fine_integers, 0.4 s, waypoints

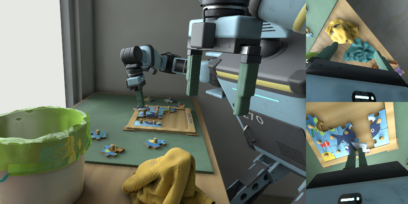R 386 -402 79, -19 13 -97, 58 82 0, 10. L 507 187 261, 0 0 -100, 0 100 0, 110. Base. Camera 757 473 348, -42 -87 -26, -90 43 4
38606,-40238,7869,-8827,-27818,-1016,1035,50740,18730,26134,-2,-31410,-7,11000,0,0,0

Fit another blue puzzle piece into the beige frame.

34930,-34251,7242,-3035,-28858,-310,34,50739,18744,26122,-2,-31415,0,11000,-27,-6,-3
